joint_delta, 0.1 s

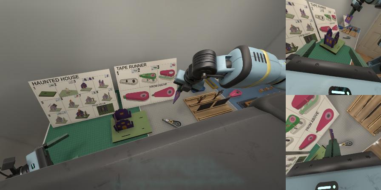R joints 92 70 -84 132 -112 85 -78, 393 -310 238, 35 -7 -94, -59 -79 -16, 2. L joints -22 27 18 124 110 -63 101, 286 238 160, 45 -88 -14, -89 -46 -1, 109. Torso joints 510. Base. Camera 96 -22 624, 62 -18 -76, -28 -96 0

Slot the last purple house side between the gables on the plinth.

R518413488491507512499498 L500500501502501500500500
